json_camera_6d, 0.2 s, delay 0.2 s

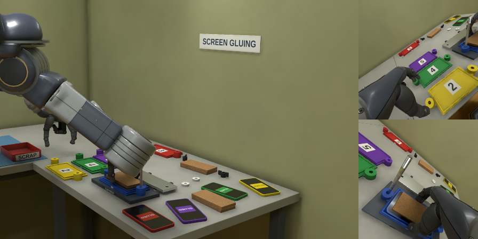R -172 177 1377, -1 98 21, 79 -12 60, 62, tips 15 8 124, 24 85 125, 6 86 125, -10 40 60, -22 40 55. L -433 81 1611, 8 100 2, -88 8 -46, 75, tips 15 -2 125, 24 -92 125, 6 -92 125, -10 -40 66, -22 -39 59. Base. Camera 500, 2 -98 -20
{"right": {"position": [-0.172, 0.177, 1.377], "rotation": [-0.615, -0.171, 0.770, 0.788, -0.116, 0.604], "gripper": 0.062, "thumb": [0.015, 0.008, 0.124], "index": [0.024, 0.085, 0.125], "middle": [0.006, 0.086, 0.125], "ring": [-0.010, 0.040, 0.060], "little": [-0.022, 0.040, 0.055]}, "left": {"position": [-0.433, 0.081, 1.611], "rotation": [0.463, -0.020, -0.886, -0.882, 0.084, -0.463], "gripper": 0.075, "thumb": [0.015, -0.002, 0.125], "index": [0.024, -0.092, 0.125], "middle": [0.006, -0.092, 0.125], "ring": [-0.010, -0.040, 0.066], "little": [-0.022, -0.039, 0.059]}, "base": [0.000, 0.000, 0.000]}

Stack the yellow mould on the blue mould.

{"right": {"position": [-0.171, 0.164, 1.374], "rotation": [-0.615, -0.172, 0.770, 0.788, -0.116, 0.604], "gripper": 0.063, "thumb": [0.015, 0.008, 0.124], "index": [0.024, 0.086, 0.125], "middle": [0.006, 0.086, 0.125], "ring": [-0.010, 0.040, 0.064], "little": [-0.021, 0.039, 0.058]}, "left": {"position": [-0.434, 0.083, 1.611], "rotation": [0.455, -0.039, -0.890, -0.886, 0.076, -0.457], "gripper": 0.056, "thumb": [0.015, -0.013, 0.125], "index": [0.024, -0.080, 0.125], "middle": [0.006, -0.080, 0.126], "ring": [-0.010, -0.040, 0.066], "little": [-0.021, -0.039, 0.059]}, "base": [0.000, 0.000, 0.000]}
